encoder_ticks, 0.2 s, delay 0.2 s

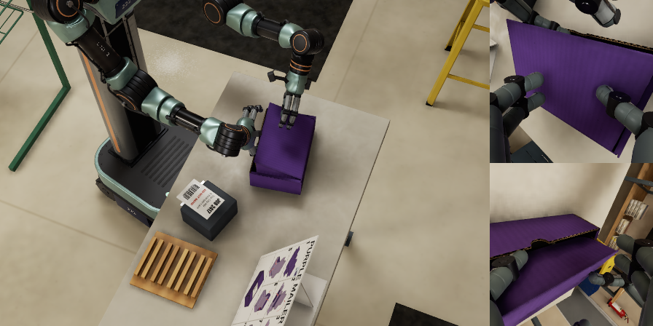R joints 26 -7 73 38 -102 -114, 523 -25 112, -14 68 -72, -51 57 64, 92, tips 0 -55 145, 12 54 147, -12 54 147. L joints 27 -10 80 24 -98 -46, 575 36 140, 9 -55 -83, -55 67 -50, 54, tips 0 35 145, 12 -36 146, -12 -36 147. Torso joints 809. Base. Camera 1200 -893 1767, -33 39 -86, 80 60 -3
2341,1968,2877,2481,882,753,92,0,-55,145,12,54,147,-12,54,147,2358,1933,2954,2324,933,1529,54,0,35,145,12,-36,146,-12,-36,147,809,0,0,2048

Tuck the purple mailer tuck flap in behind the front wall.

2300,1966,3013,2482,798,793,92,0,-54,146,12,54,146,-12,55,146,2355,1933,2953,2324,937,1528,62,0,43,146,12,-36,146,-12,-36,147,809,0,0,2048
